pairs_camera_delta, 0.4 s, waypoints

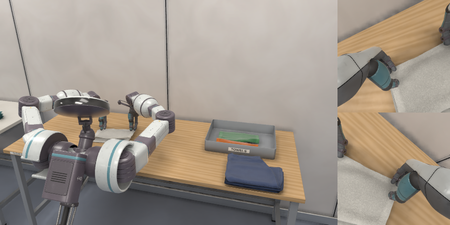R -274 117 2192, -9 100 4, 14 -3 99, 29, tips 21 33 153, 30 82 155, 6 83 154. L -498 112 2214, 6 100 3, -7 4 -100, 30, tips 21 -32 153, 29 -83 155, 6 -83 154. Base. Camera 1799, -2 -92 -40

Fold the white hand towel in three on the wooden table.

R: position x=+2 y=-2 z=+10 rotation rx=+0.7 ry=+0.6 rz=+0.4 grip=+3 thumb thumb_x=+0 thumb_y=+0 thumb_z=+0 index index_x=+0 index_y=+3 index_z=+0 middle middle_x=+0 middle_y=+2 middle_z=+0 | L: position x=+2 y=-5 z=+17 rotation rx=+0.6 ry=+1.1 rz=+0.6 grip=+3 thumb thumb_x=+0 thumb_y=+0 thumb_z=+0 index index_x=+1 index_y=-2 index_z=+1 middle middle_x=+0 middle_y=-2 middle_z=+1 | base forward=+0 left=+0 turn_left=+0.0
